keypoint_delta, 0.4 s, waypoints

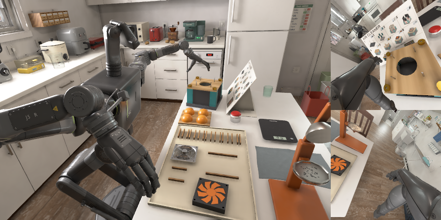R -95 384 372, 0 100 0, 85 0 -53, 96, tips 15 -12 123, 21 106 124, 4 106 125, -13 107 122, -28 104 102. L 217 482 1474, 1 100 0, -100 1 2, 96, tips 15 31 112, 21 -125 111, 4 -125 112, -12 -125 109, -29 -121 88. Base. Camera 1452, -3 47 88, 100 6 0

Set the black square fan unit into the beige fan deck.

R500500499500500501500501501 L491504393502499522498500479t500499500i500500500m500500500r500500500l500500500 B500500500
